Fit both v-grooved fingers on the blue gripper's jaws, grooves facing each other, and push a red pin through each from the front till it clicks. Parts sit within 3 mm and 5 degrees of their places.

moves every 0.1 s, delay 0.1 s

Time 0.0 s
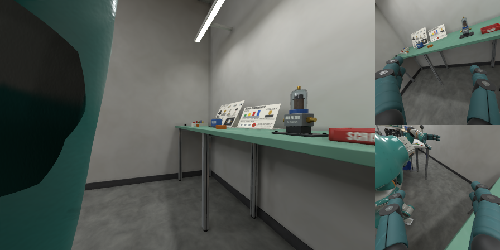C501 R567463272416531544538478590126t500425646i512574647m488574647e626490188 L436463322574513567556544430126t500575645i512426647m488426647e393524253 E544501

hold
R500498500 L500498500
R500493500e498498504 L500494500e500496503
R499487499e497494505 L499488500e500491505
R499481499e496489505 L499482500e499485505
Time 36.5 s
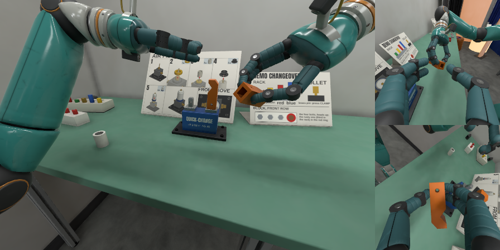C526 R534509311424565508460444573022t500480645i512519646m488519646e592494237 L505490317597521491491500400035t500527645i512475646m488474647e428536280 E530526

R500500500541464495500
R501500500541465495500
R500500500541464496500
R500500500542464496500
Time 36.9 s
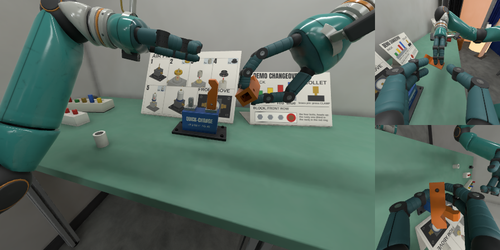C526 R534509311424565508435424501022t500480645i512519646m488519646e590495237 L505490317597521491491500400035t500527645i512475646m488474647e428536280 E530526

R500499500542464495500
R500499500542464495500
R500499500541464495500
R500500500541465496500e501500500
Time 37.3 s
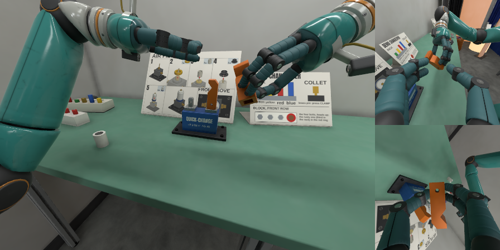C526 R534509312425565508450452428022t500480645i512519646m488519646e589496238 L505490317597521491491500400035t500527645i512475646m488474647e428536280 E530526

R500500500537469496500
R499499500530474497500
R490494502520483501500
R481489505511491505500
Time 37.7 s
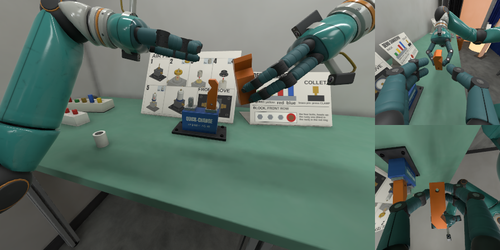C526 R533508312423564509482492402022t500480645i512519646m488519646e589497238 L505490317597521491491500400035t500527645i512475646m488474647e428536280 E530526

R474487506507494507500
R473486505506495507500
R480490503504497506500
R490495502502498503500
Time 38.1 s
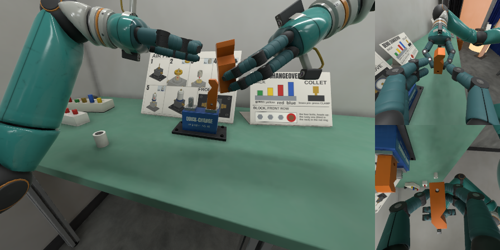C526 R522503314417555508490499401022t500480645i512519646m488519646e584497241 L505490317597521491491500400035t500527645i512475646m488474647e429536280 E530526

R498499501501499501500
R500499500
hold
hold
Lt500505500i500495500m500496500
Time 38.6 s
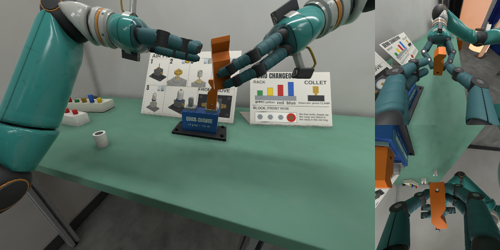C526 R521503314417555508491500400022t500480645i512519646m488519646e583498242 L505490317597521491491500400035t500527645i512475647m488474647e428536280 E530526

Lt500509500i500491500m500491500
hold
hold
hold
